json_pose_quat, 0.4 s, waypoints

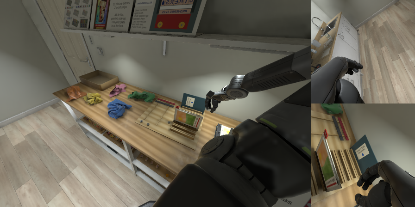R 164 -601 219, -10 -6 -99, 81 -58 -5, 14, tips 15 32 124, 24 62 125, 6 62 126, -10 40 66, -22 39 60. L 276 382 343, 0 0 -100, -87 -50 0, 96, tips 15 12 123, 21 -106 124, 4 -106 125, -13 -107 122, -28 -104 102. Base. Head -43 39. Camera 53 -58 622, 57 -54 -62, -68 -73 0
{"right": {"position": [0.164, -0.601, 0.219], "rotation": [0.005, 0.888, 0.457, -0.061], "gripper": 0.014, "thumb": [0.015, 0.032, 0.124], "index": [0.024, 0.062, 0.125], "middle": [0.006, 0.062, 0.126], "ring": [-0.010, 0.040, 0.066], "little": [-0.022, 0.039, 0.060]}, "left": {"position": [0.276, 0.382, 0.343], "rotation": [0.001, -0.866, 0.500, 0.000], "gripper": 0.096, "thumb": [0.015, 0.012, 0.123], "index": [0.021, -0.106, 0.124], "middle": [0.004, -0.106, 0.125], "ring": [-0.013, -0.107, 0.122], "little": [-0.028, -0.104, 0.102]}, "base": [0.000, 0.000, 0.000], "head": [-0.753, 0.673]}

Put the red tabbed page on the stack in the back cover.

{"right": {"position": [0.231, -0.569, 0.235], "rotation": [0.017, 0.967, 0.242, -0.079], "thumb": [0.015, 0.033, 0.125], "index": [0.023, 0.062, 0.125], "little": [-0.021, 0.039, 0.060]}, "left": {"position": [0.275, 0.381, 0.344]}, "head": [-0.751, 0.672]}
